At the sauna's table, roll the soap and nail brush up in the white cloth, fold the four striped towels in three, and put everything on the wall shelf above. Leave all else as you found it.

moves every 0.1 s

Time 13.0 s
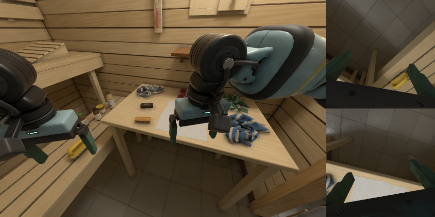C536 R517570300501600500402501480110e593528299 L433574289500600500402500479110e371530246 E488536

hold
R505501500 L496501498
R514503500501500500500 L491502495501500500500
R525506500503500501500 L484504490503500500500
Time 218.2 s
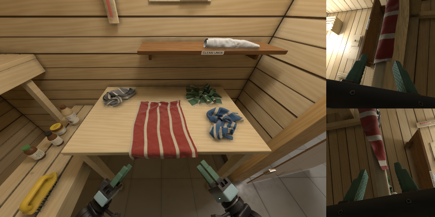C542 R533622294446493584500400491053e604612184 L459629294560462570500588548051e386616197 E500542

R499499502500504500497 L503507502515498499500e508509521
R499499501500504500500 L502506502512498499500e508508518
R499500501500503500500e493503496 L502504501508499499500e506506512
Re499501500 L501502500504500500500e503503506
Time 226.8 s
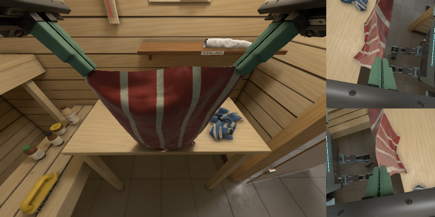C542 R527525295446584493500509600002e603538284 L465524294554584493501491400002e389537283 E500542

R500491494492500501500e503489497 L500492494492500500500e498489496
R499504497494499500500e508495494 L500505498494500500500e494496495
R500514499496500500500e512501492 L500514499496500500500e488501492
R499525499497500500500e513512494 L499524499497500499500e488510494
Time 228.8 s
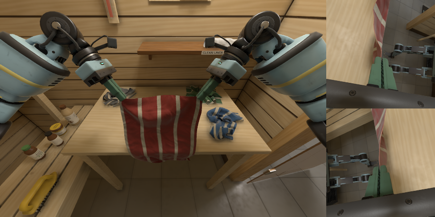C542 R525561324446581479499524597002e600555286 L462561324555581480500476403002e389554284 E500542

R498514529506501500500 L499513529506499500500
R498514529506500500500 L499514529506500500500
R498513529506500500500 L499513529507500500500
R499513529507501500500 L498513528507500500500
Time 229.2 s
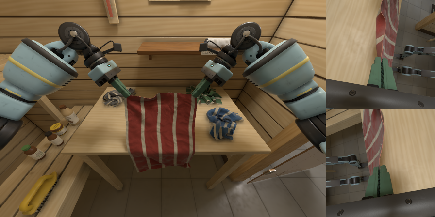C542 R525567337446583487499516599002e596556288 L462567337555583487500485401002e393555286 E500542

R499513527507501500500 L498512527506500500500
R499512526506500500500 L499512527506499500500
R499511526506500500500 L499511526507499500500
R499510524507500500500 L499511524507500500500
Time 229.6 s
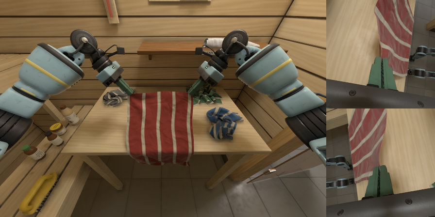C542 R524572349445584494499506600002e591556290 L461572348555583495501494400002e397555288 E500542

R500510522507501500500 L499510522506500501500
R500509520506501500500 L500509520506500501500
R500509519505500500500 L500507519506500500500
R499508518505500500500 L500507518505499500500
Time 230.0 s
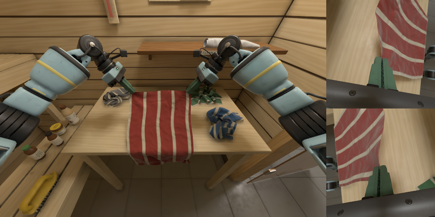C542 R524577358445584502500497600002e587556292 L461577357555584502500502400002e401555290 E500542

R500506515505500500500 L500507516505499500500
R501504512504500500500 L500505512504500500500
R500503508503500500500 L500503508503500500500
R499502504
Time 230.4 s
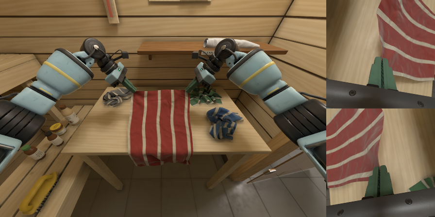C542 R524579363445584506499492600002e585556293 L461579363554584507501508400002e403556291 E500542

L500501501501500500500
L500500500
hold
hold
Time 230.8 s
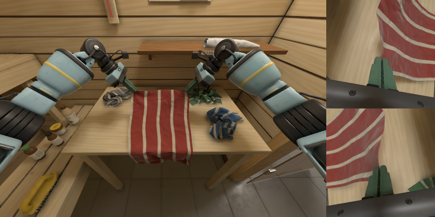C542 R524579363445584507500491600002e585556293 L461579363554584508501509400002e403556291 E500542

hold
hold
hold
hold
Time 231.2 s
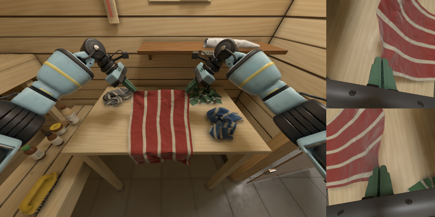C542 R524579363445584507500492600002e585556293 L461579363555583508501509400002e403556291 E500542

hold
hold
hold
hold
